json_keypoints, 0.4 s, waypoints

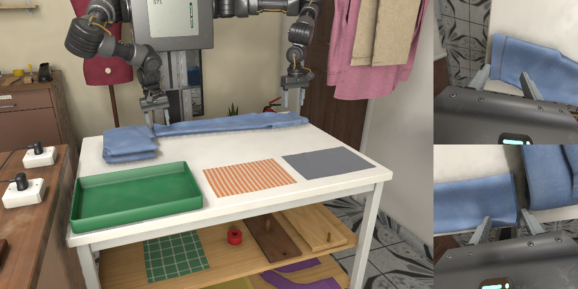R 321 -132 850, 1 9 -100, -1 -100 -9, 65. L 414 441 901, 0 0 -100, -2 -100 0, 64. Base. Camera 1595 -286 1313, -87 28 -41, 31 95 -2
{"right": {"points": [319.9, -143.7, 969.8, 321.2, -90.2, 854.3, 320.1, -174.6, 846.3]}, "left": {"points": [414.0, 440.1, 1021.5, 413.8, 398.5, 901.3, 415.1, 482.9, 901.7]}, "base": [0.0, 0.0, 0.000]}

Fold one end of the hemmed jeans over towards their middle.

{"right": {"points": [321.2, -145.7, 957.4, 321.8, -90.7, 842.6, 321.0, -175.4, 833.6]}, "left": {"points": [415.1, 439.7, 1021.2, 414.7, 398.1, 901.0, 416.0, 482.5, 901.4]}}
